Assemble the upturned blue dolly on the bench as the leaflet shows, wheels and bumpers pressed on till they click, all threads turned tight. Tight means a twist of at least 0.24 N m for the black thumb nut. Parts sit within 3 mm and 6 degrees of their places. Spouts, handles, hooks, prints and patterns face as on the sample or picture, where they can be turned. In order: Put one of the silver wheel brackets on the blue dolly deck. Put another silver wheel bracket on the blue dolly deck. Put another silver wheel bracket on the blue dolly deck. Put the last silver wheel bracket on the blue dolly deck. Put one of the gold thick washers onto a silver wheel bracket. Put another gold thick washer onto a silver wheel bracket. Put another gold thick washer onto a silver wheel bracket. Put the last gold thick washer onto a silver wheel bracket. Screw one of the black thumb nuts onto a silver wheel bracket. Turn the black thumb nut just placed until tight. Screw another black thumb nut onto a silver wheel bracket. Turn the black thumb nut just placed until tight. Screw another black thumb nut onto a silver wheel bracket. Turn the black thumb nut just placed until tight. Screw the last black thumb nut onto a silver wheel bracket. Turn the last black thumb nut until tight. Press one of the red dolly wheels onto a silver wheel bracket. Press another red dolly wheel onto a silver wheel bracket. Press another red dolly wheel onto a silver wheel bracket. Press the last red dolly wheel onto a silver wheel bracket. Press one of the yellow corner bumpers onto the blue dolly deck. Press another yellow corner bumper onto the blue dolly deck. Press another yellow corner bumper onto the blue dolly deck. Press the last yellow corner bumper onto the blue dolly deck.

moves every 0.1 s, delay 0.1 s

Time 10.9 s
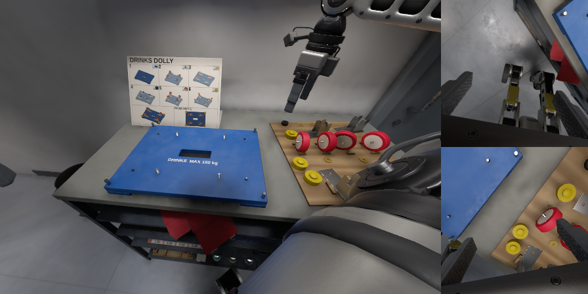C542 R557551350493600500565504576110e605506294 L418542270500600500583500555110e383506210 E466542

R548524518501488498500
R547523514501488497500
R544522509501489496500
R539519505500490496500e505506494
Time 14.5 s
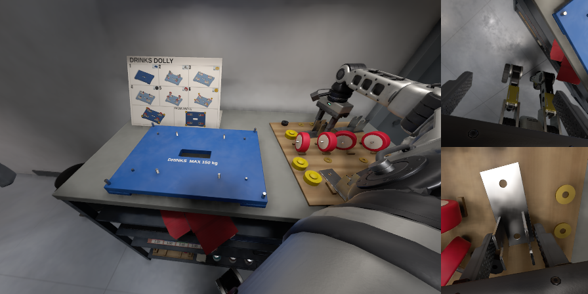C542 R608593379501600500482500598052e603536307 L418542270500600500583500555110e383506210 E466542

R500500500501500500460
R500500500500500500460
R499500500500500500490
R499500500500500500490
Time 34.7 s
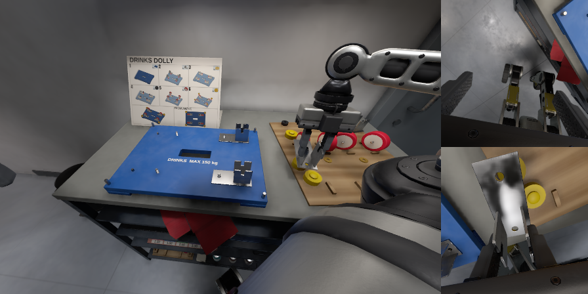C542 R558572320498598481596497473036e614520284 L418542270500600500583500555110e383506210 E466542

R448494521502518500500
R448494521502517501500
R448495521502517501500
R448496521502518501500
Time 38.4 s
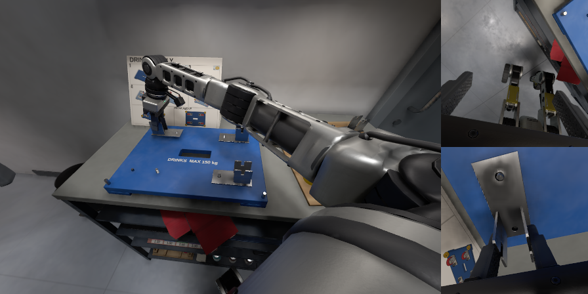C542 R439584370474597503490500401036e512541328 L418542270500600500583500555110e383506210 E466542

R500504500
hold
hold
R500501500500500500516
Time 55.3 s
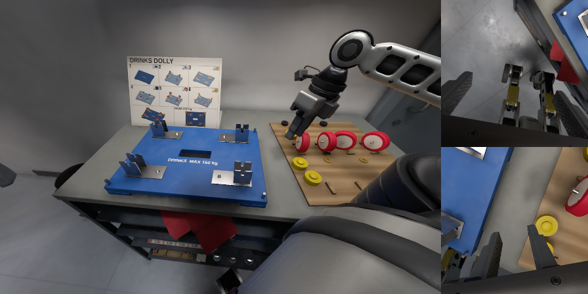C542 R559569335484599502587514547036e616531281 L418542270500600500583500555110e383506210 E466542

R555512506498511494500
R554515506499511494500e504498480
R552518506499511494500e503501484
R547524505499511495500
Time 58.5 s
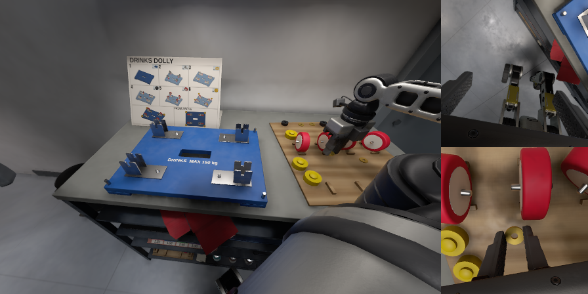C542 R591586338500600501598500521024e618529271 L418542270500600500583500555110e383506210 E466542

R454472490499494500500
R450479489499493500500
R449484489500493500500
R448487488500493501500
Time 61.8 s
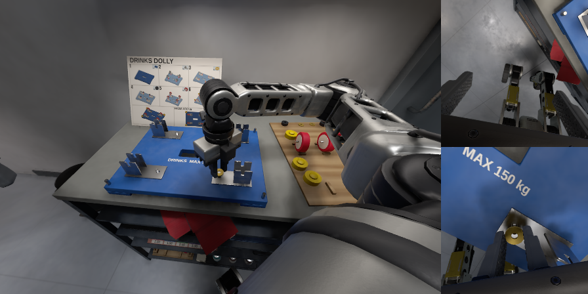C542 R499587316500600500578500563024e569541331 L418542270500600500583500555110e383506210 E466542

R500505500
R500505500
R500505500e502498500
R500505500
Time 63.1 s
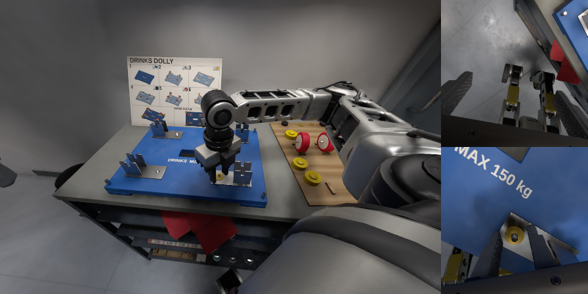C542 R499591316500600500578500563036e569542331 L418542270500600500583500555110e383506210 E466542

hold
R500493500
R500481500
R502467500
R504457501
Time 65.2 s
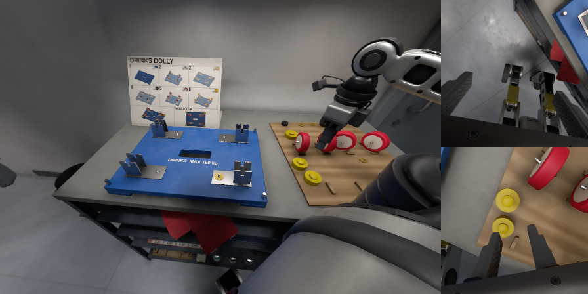C542 R577572330500600500578500563036e618530272 L418542270500600500583500555110e383506210 E466542

R554507511e502503484
R554509510e501502489
R553511510e500500495
R552513510e500500500
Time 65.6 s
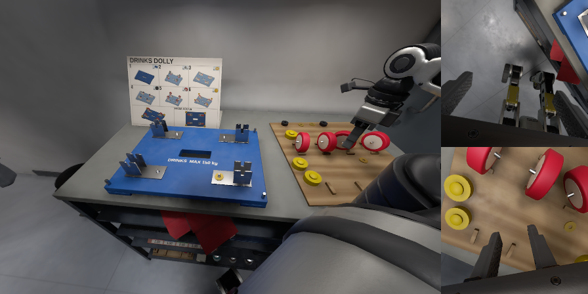C542 R603575334500600500578500563036e619530264 L418542270500600500583500555110e383507210 E466542

R551516510e500501502
R548520510e500504507
R538524508e500506509
R523524506e500505507
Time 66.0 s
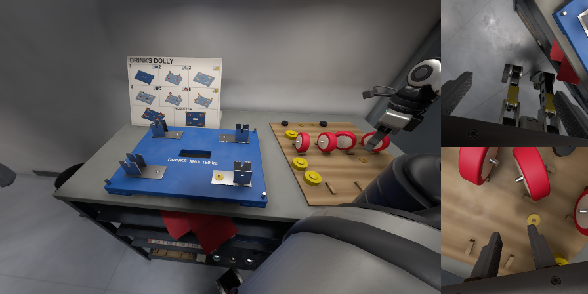C542 R624583338500600500578500562036e619532266 L418542270500600500583500555110e383506210 E466542

R511518503e500503504
R503509501e500501502
hold
hold
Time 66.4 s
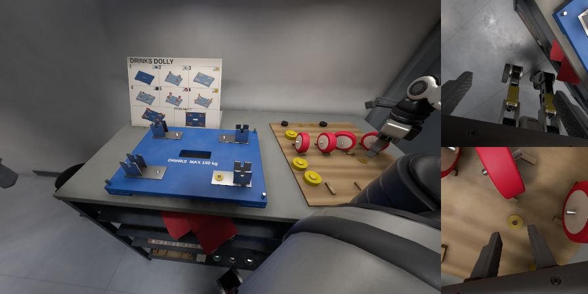C542 R629590338500600500578500563036e618533267 L418543270500600500583500555110e383506210 E466542

hold
R500510501
R500521502
R499524502
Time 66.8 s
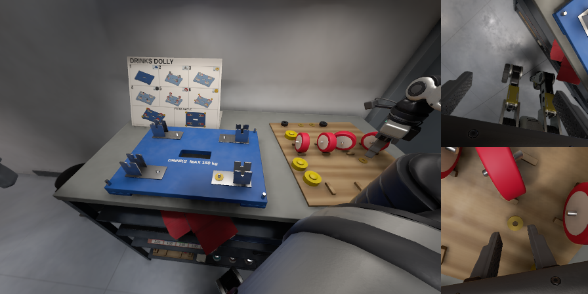C542 R629593339500600500578500563036e619533268 L418543270500600500583500555110e383506210 E466542

R499520501
R500512500
hold
hold
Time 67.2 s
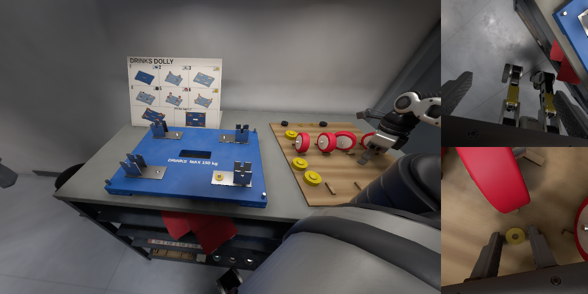C542 R629600339500600500578500563036e618534268 L418543270500600500583500555110e383506210 E466542

R500500500500500500496
hold
R500500500500500500466
hold
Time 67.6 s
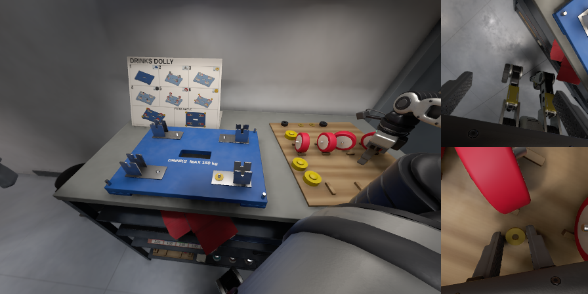C542 R628600339500600500578500563032e618534269 L418543270500600500583500555110e383506210 E466542

hold
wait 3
R499487500
R495474499
R483465499
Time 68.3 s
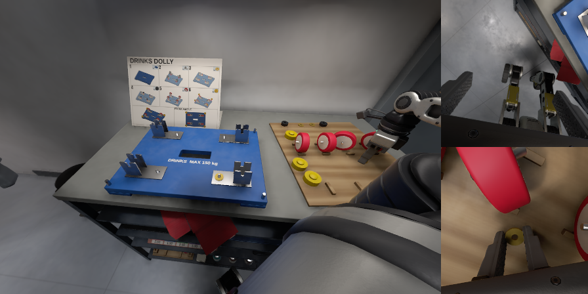C542 R628596339500600500578500563024e618533268 L418543270500600500583500555110e383506210 E466542

R469463499
R458466500e500499498
R452473500
R448479501
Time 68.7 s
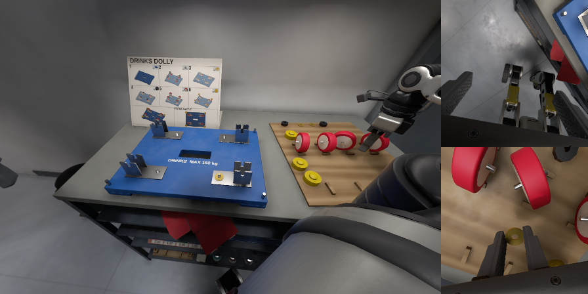C542 R614581339501600500578499563024e619531267 L418542270500600500583500555110e383506210 E466542

R446483502
R445486503
R445488505
R445490506
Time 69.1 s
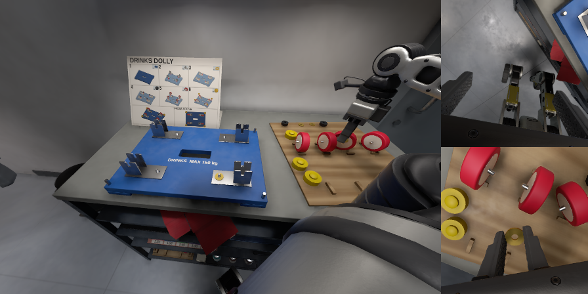C542 R594574340501600500578499563024e618530273 L418542270500600500583500555110e383506210 E466542

R444492507
R444493508
R445494509
R445495511
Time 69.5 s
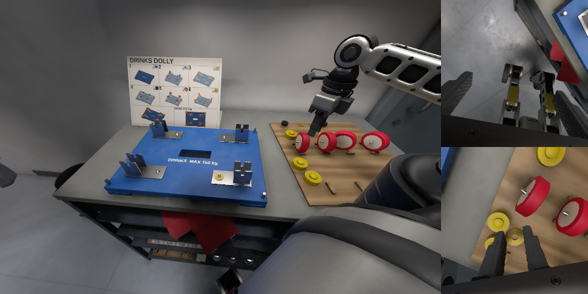C542 R567570343501600500578500563024e612530292 L418542270500600500583500555110e383506210 E466542

R445496512
R445497514
R446498514
R446499516
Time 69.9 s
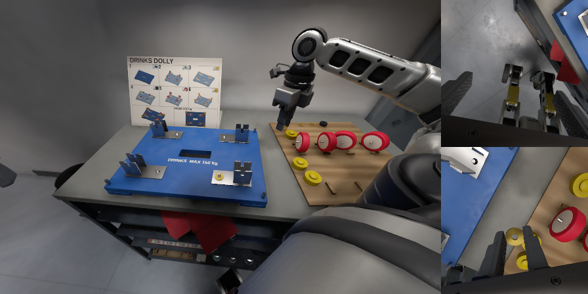C542 R544569349501600500578500563024e599533312 L418542270500600500583500555110e383506210 E466542

R446500517e459500537 Le500500500
R446501518
R447501519
R448505520
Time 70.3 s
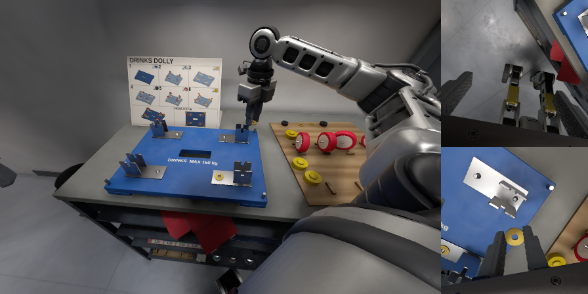C542 R524568355500600500578500563024e585533323 L418542270500600500583500555110e383506210 E466542

R452511520
R468525513
R485538506
R497538502
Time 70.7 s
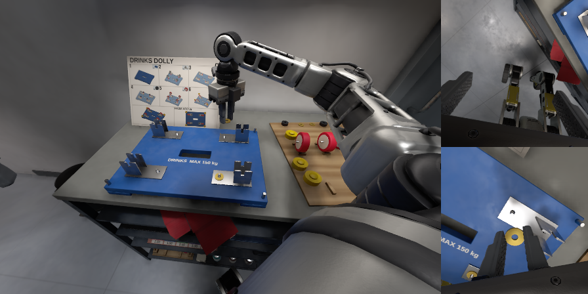C542 R505574363501600499578500563024e568535332 L418542270500600500583500555110e383506210 E466542

R500528501
R500514500
hold
R501500500
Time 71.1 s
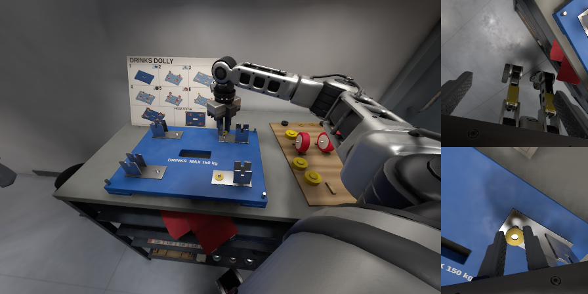C542 R503586363500600500578500563024e568539332 L418542270500600500583500555110e383506210 E466542

hold
hold
hold
R500501500
R499503501
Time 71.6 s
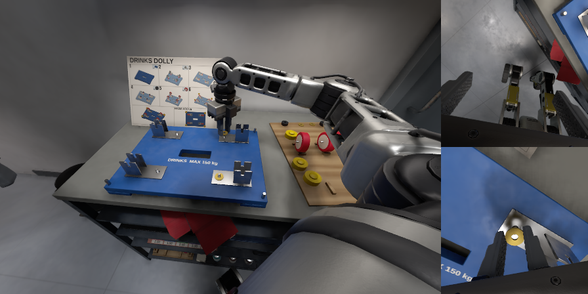C542 R504586363500600500578500563024e568539331 L418542270500600500583500555110e383506210 E466542

R499504501
R500505500
R500505500
R500505500
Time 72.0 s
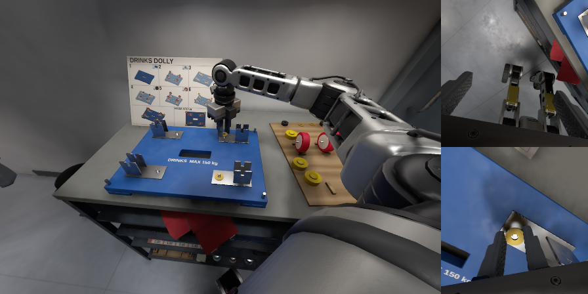C542 R503588364500600500578500563024e568540331 L418542270500600500583500555110e383506210 E466542

R500505500
R500505500
R500505500
R500505500
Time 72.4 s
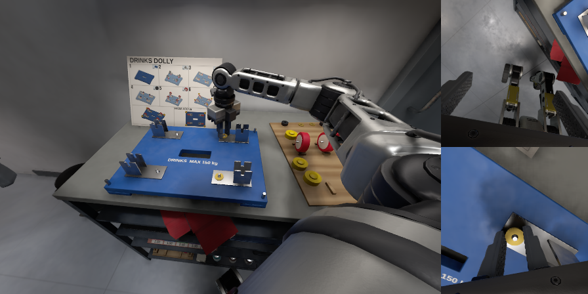C542 R503590364500600500578500563024e568541331 L418542270500600500583500555110e383506210 E466542

R500504500
hold
hold
R500500500500500500512
hold
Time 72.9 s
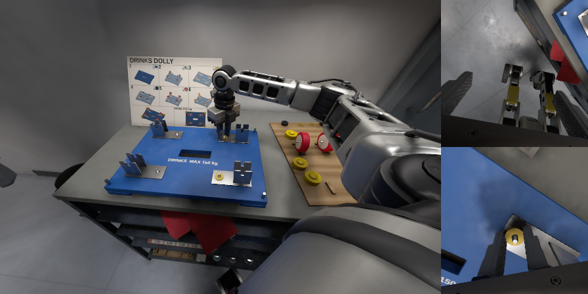C542 R503591364500600500578500563024e568541331 L418542270500600500583500555110e383506210 E466542

hold
hold
R500498500
R500487500e500492501
R501473500501501500500
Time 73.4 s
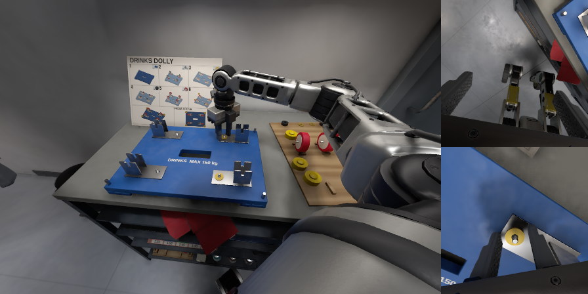C542 R503591363500600500578500563036e568541331 L418542270500600500583500555110e383506210 E466542

R504461502502502501500
R510457504503503502500
R527468510503504502500
R544483516503504501500
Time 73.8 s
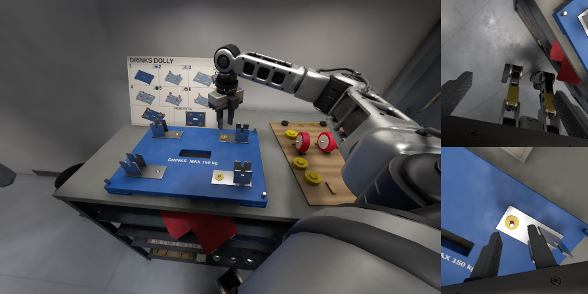C542 R507574365498600503580499560036e572535330 L418542270500600500583500555110e383506210 E466542

R553494519503503501500
R554498519503503502500
R553500519503504502500
R553500519503504501500
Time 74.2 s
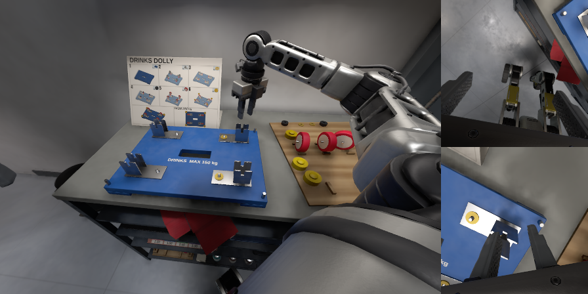C542 R526572372496600507583499556036e583534325 L418542270500600500583500555110e383506210 E466542

R553502519503504501500
R554503519504503502500
R554504520504503502500
R553505520503504502500
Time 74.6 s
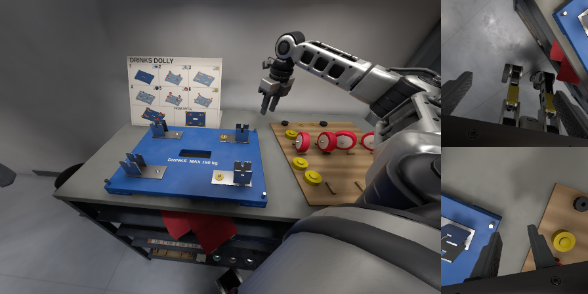C542 R549572379494599512586499552036e594534316 L418542270500600500583500555110e383506210 E466542

R552507519503504502500
R552508518503504502500
R552510518503504501500
R551514519504504501500
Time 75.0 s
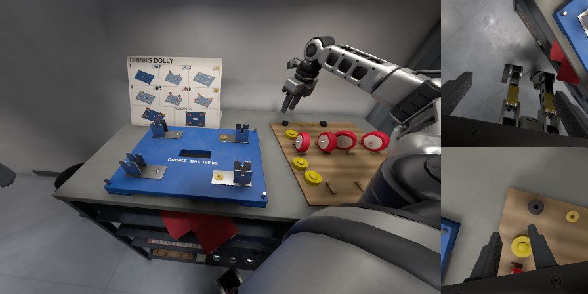C542 R574575388492598517589500546036e600534311 L418542270500600500583500555110e383506210 E466542

R549519518504503502500
R544523516503503502500
R530524511502503501500
R516522506502502501500
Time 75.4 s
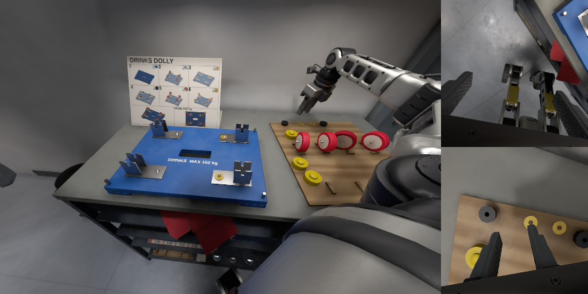C542 R594584395490597522591500542036e599535311 L418542270500600500583500555110e383506210 E466542

R506514503
hold
hold
hold
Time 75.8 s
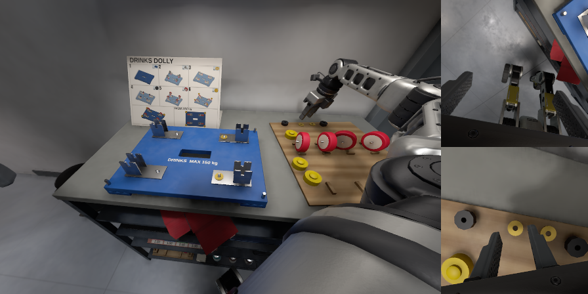C542 R597589396489597524591500541036e599535311 L418542270500600500583500555110e383506210 E466542

hold
R500500500
R499505501
R498516504
R497523506
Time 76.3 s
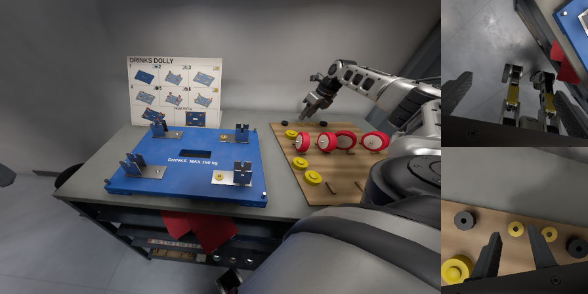C542 R596592397489597524591500541036e598536312 L418542270500600500583500555110e383506210 E466542

R498523506
R498516504
hold
R500501500
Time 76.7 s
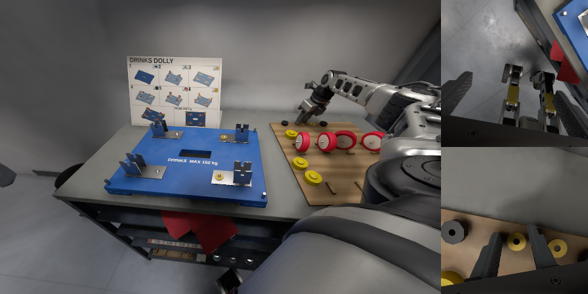C542 R596598399489597524591500541036e596538314 L418542270500600500583500555110e383506210 E466542

R500500500500500500496
hold
R500500500500500500468
hold
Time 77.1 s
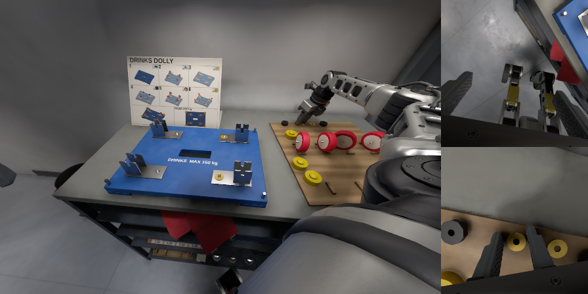C542 R596598399489597524591500541023e596538314 L418542270500600500583500555110e383506210 E466542

hold
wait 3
R498488499
R493475498500499500500
R479468496500497500500
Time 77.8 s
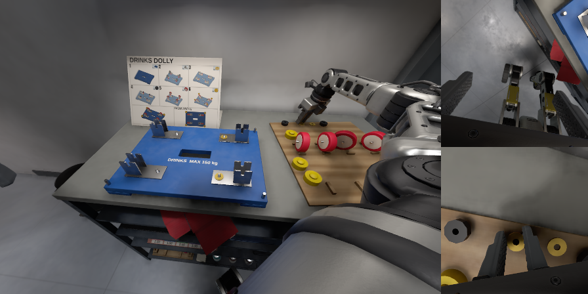C542 R594593399489597524591500541023e597537314 L418542270500600500583500555110e383506210 E466542

R464469493500495500500
R453474491499494500500
R449480490499494500500
R447486490500494500500
